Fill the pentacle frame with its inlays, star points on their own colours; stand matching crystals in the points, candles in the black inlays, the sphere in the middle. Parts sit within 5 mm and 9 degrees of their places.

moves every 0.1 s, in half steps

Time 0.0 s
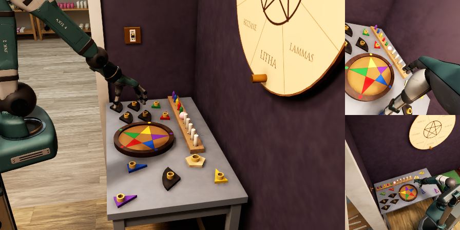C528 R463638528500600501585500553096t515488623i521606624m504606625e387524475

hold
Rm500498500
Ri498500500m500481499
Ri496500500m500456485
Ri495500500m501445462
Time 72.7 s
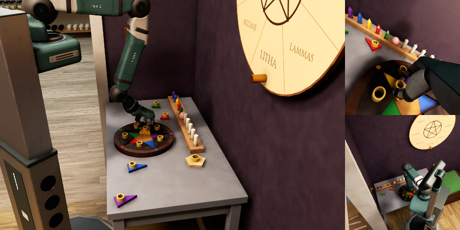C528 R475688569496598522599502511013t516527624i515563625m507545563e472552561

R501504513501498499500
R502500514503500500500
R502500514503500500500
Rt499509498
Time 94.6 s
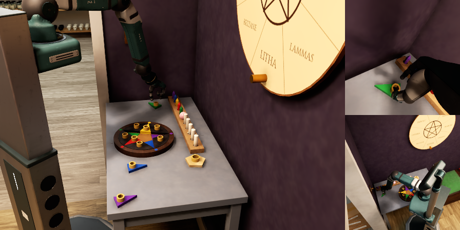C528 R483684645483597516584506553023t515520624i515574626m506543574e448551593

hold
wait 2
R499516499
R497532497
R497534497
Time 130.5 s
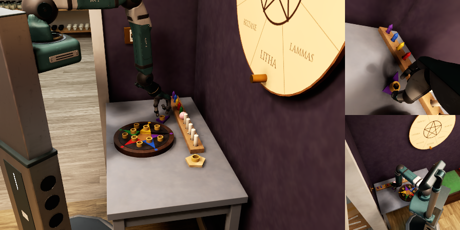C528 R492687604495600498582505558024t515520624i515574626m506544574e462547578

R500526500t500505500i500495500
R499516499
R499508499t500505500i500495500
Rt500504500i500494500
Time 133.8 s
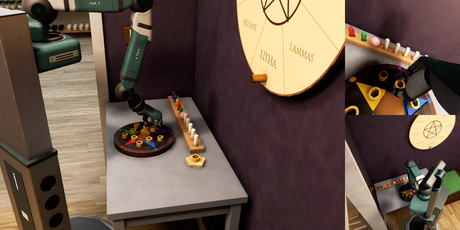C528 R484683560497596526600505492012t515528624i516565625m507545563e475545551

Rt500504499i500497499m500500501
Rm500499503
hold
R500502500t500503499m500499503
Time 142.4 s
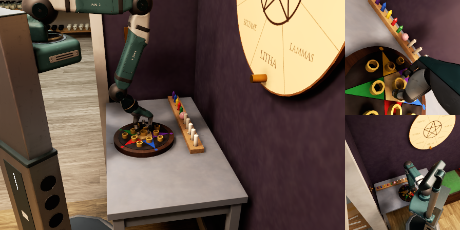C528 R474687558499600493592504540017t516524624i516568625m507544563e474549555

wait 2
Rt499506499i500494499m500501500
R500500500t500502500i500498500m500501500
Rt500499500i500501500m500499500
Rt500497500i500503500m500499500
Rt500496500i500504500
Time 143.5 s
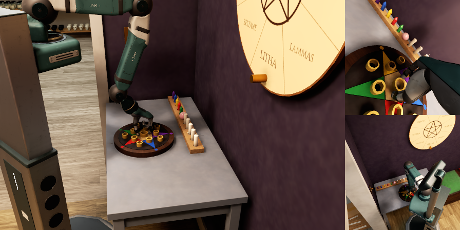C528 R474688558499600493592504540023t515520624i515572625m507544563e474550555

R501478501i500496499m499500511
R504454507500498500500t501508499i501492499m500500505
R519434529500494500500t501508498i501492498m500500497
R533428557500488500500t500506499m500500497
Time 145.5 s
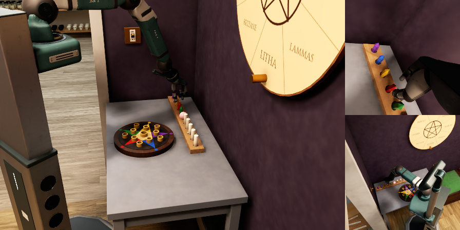C528 R514676627500600495575503566016t515525624i515568625m506543574e460547580

R500500500
hold
R499502499
R500514500
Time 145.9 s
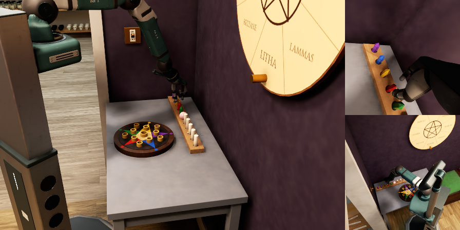C528 R514677627500600495575503566016t515525624i515568625m506543574e460547580

R501528499
R501534499
R500532500t500506500i500495500
R500524500
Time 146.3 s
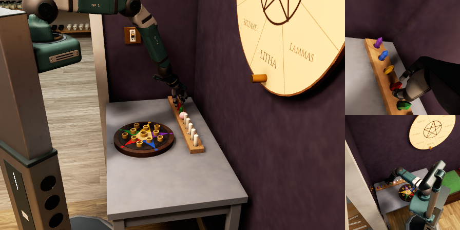C528 R514684627499600495575504566012t515528625i515566626m506543574e460553580

R500516500i500495500
R500510500t500505500i500494500
Rt500505500
Rt500505500i501494500
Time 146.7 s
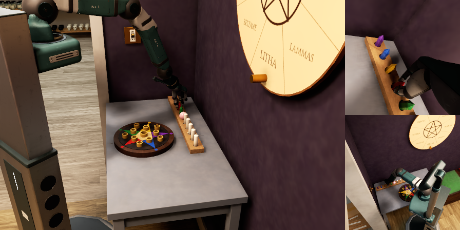C528 R514686627500600495575504566005t515532625i515561626m506543574e460556580

Rt500503499i500496499
Rt501509497i502490497m500500498
Rt502515495i503485494m500500497
Rt502516494i503485494m500500497
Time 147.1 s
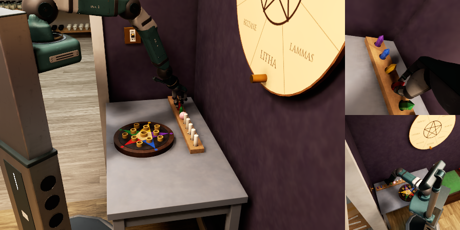C528 R514686627500600495575504566003t515533624i516559626m506543572e460556580

Rt501517494i502484494m500500497
Rm500500497
Rm500500497
Rt502516495m500500497
hold
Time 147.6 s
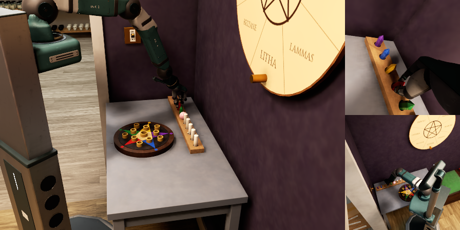C528 R514686627500600495575504566003t515534624i516559626m507544567e460556580

Rm500500497
hold
R500492500m500500497
R500478500
R499462499
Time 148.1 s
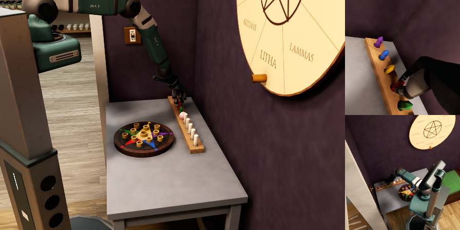C528 R514683627500600495575503566003t515534624i516559626m507544564e460554580

R495452494m500501499
R487442480500502500500
R471436454500504500500
R453446429500506500500
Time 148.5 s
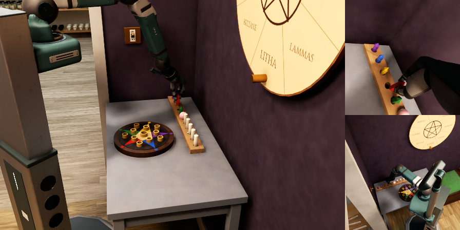C528 R511671622500600496576503565003t515534624i516559626m507545563e460539579

R443468411499508501500
R437490403499508501500
R438500400499510501500
R436502398499510501500
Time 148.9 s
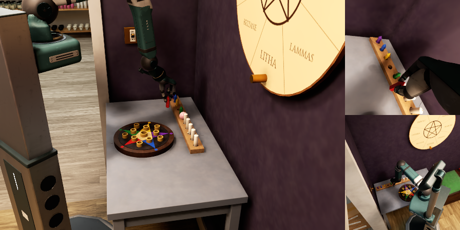C528 R498667602500600496580503560003t515534624i516559626m507545563e462528574

R436500398499512501500
R436500398499514501500
R438502400499514501500
R439502398499516501500
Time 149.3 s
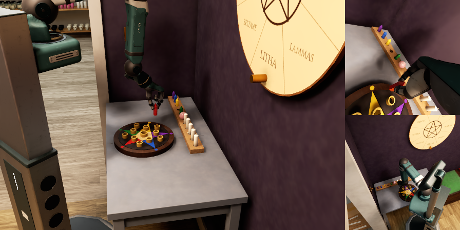C528 R484667580499600496586503552003t515534624i516559626m507545563e465526567

R438502397499518501500
R439502398500520500500
R439500401499522499500
R446506411499520501500
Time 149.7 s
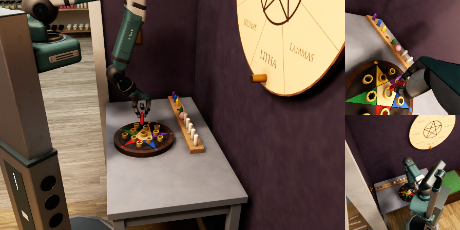C528 R470667559499600496592503538003t515534624i516559626m507545563e471530556

R458518430499518501500
R475530455500512500500
R488534478
R499526493t503516495
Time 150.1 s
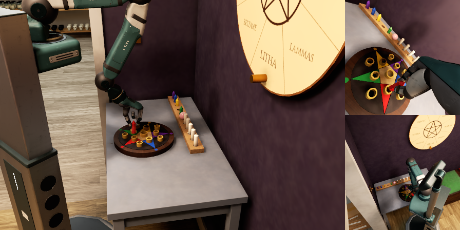C528 R464672549498600496595503529003t515534624i516559626m507545563e475539548

R501512499499500501500
hold
hold
R500504500
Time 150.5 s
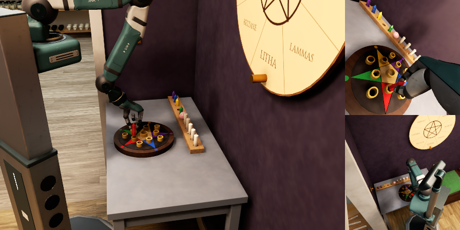C528 R464674549497600495595504529003t515534624i516559626m507545563e475540548

R500508500
R500510500
R500510500
R500512500
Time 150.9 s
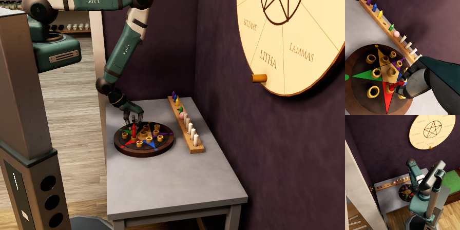C528 R464676549497600495595504529003t515534624i516559626m507545563e476543548

R500512500
R500508500
hold
hold
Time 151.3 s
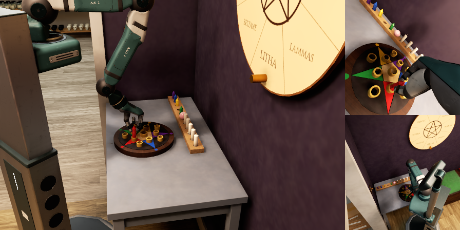C528 R464678549497600495595504529003t516534624i516559626m507545563e476544548

hold
R499506499
R499510499t502512497i502487496
R499512499t501504499i501496499
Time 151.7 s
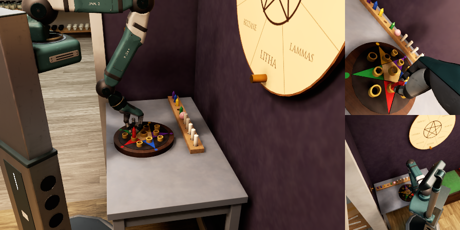C528 R464679548497600495595504529004t516534624i516559626m507545563e476546548

R497510500t500499500i500501500
Rt500497500i500503500
Rt500495500i500505500
Rt500495499i500505499m500500502
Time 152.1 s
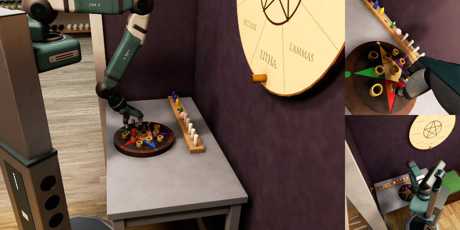C528 R463681548497600495595504529010t516530625i516564626m507545563e476547548

Rt499497500m500499507
Rm500499505
hold
R501496501t500498500i499502500m500499504
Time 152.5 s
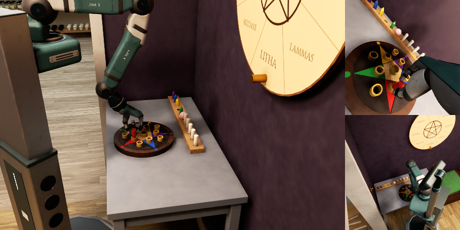C528 R463680548497600495595504529013t515527625i516567625m507544569e476547548

R501480501501500499500
R504462510501498499500
R515460540500488500500m500500502
R527468573501480501500
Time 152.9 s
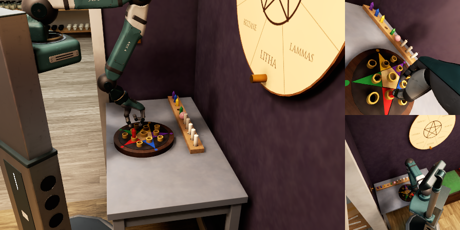C528 R466673554498600496594503535015t515526624i515569625m507542573e474540552

R537482599503476500500m499501502
R542492614503476500500
R545498619504478502500
R543498621504480502500
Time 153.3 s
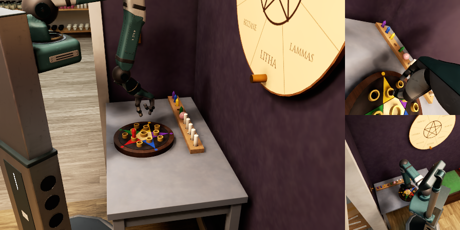C528 R475672578498600498586503551015t515526624i515569625m506543574e467532567

R543498621504484502500
R542500619504486502500
R542500619504488502500
R542498619504490504500
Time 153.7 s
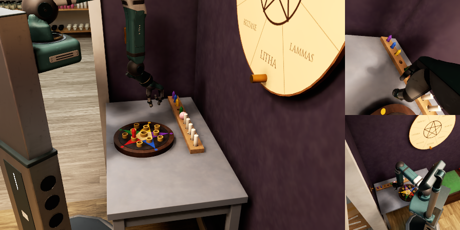C528 R485672604496600500581503559016t515526624i515569625m506543574e460531578

R542498619504492504500
R543498618504494502500
R543498618506494500500
R542500616504494502500
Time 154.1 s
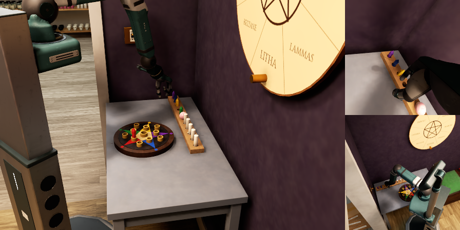C528 R494672630494600502577503563016t515526624i515569625m506543574e455535585

R543500618504496502500
R545500619504496502500
R543500615504496502500
R541502606
